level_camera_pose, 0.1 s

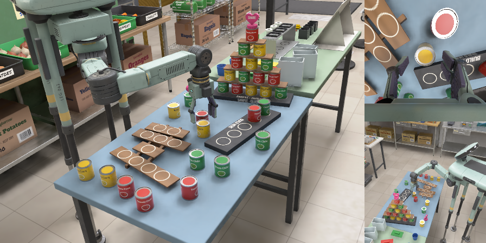R 26 682 1265, -1 100 0, 87 0 50, 76. Base. Camera 769, -4 48 87, 100 8 0
R507670566499600500587500550076 B500500500

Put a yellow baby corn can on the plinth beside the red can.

R507674566500600500587501550076
